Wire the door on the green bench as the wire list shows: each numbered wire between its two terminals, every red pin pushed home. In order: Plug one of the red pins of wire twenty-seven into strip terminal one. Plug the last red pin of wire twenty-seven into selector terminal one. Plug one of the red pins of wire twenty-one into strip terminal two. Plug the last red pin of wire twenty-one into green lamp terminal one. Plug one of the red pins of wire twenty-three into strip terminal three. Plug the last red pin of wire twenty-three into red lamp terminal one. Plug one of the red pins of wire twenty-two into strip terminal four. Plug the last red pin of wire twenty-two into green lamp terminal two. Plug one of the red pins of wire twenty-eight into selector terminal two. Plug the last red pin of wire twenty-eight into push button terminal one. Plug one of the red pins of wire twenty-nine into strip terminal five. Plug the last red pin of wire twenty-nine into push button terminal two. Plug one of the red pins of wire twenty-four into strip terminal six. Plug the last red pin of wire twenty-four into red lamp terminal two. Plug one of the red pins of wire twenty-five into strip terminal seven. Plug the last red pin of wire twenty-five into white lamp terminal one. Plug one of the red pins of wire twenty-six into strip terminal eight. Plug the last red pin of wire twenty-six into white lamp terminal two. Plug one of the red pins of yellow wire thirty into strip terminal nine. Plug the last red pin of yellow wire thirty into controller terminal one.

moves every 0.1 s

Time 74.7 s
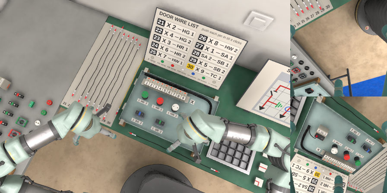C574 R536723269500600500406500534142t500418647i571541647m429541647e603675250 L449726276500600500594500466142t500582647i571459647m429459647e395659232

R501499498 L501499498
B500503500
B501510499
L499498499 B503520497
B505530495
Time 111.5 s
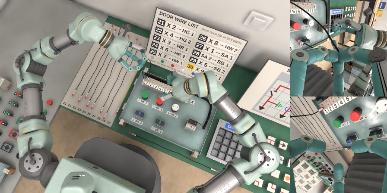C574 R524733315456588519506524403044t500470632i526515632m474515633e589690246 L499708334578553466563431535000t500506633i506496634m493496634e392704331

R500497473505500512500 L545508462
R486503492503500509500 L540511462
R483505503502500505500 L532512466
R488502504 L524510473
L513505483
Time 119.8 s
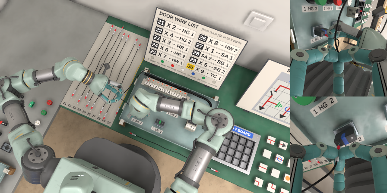C574 R489772303487599504511505401000t500491631i506504631m494505632e560699275 L472751315578553467563431535000t500507633i506496633m493496633e359724313

R499503498 Lt500510500i508496499m493496499
R500504498 L501498499t500510501i509495500m492495500
R501506499 Li506497501
R501509498 L499497500t500502500
R501513498 L490492503m499500500
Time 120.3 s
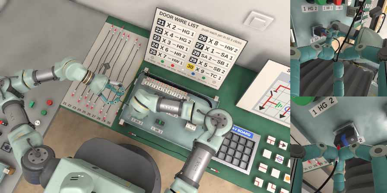C574 R489773303487599504511506401000t500491631i506504631m493504632e560700275 L471750315578553466563431535018t500517633i515492633m485491633e360724313

R501516498 L481485508501501499500
R501516498i479488479m522486477 L476478511504503499500
L478475510508507498500t500504500i503498500m497498500
L485476507512511497500t500512500i511493500m490494500
L493479505515513496500t500512500m490494500
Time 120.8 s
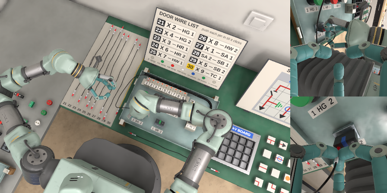C574 R489775303487599505511506401001t500491631i506504630m493504631e560702275 L462741319576554465563426522032t500525633i521488633m480488633e355719311

L499483503517514496500
L502484502518514495500m496498500
L503485500517514495500
L504485500517514495500
L505486499517514496500
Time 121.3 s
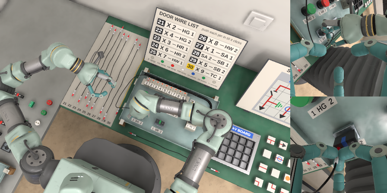C574 R489775303487599504511506401001t500491631i506504630m493504631e560702275 L463735320573558464558420488044t500530633i526485633m474485633e357716313

L506486499517514496500
L506486499517514496500
L506486499517514496500
L505486499517514496500
L505487499517514495500
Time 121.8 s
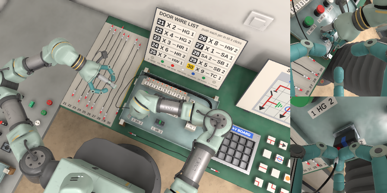C574 R489775303487599504511506401001t500491631i506504630m493504631e560702275 L465729320569564465547424455044t500530633i526485633m474485633e362713317

L505487499517514495500
L506487499517514495500
L506486499517514496500
L506486499517514496500
L505486499518513496500
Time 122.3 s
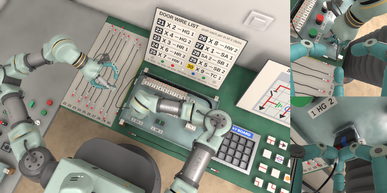C574 R489775303487599504511506401001t500491631i506504630m493504631e560702275 L467724321566568468529437428044t500530633i526485633m474485633e366710320

L505486499517513495500
L505487499517514495500
L505487499516514496500
L504491499511509497500
L502495499506504499500
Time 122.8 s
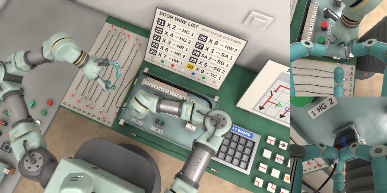C574 R489775303487599504511506401001t500491631i506504630m493504631e560702275 L469719321565571471511454412044t500530633i526485633m474485633e369706322

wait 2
L501499499
R501508497t500513491i484490486m518489484
R501503497t500505497i494496496m507496495
R501499497t500499500i501500500m500500501
R500498498t500498500i502501500m499501500
R500498498t500497500i503502500m497502500
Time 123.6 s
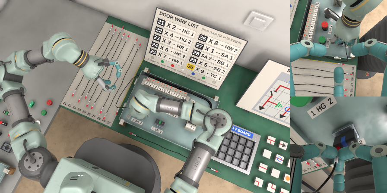C574 R489775303487599504511505401003t500489631i507504630m493505632e560701275 L469719321565571472511455412044t500530633i526485633m474485633e369706323

Rt500496500i504503500m496502500
R501496498t500496500i504503501m494503500
R501485498t500488502i512507502m488506501
R502472498t500482502i518510503m483509502
R502462498t500482508i523513513m478512512
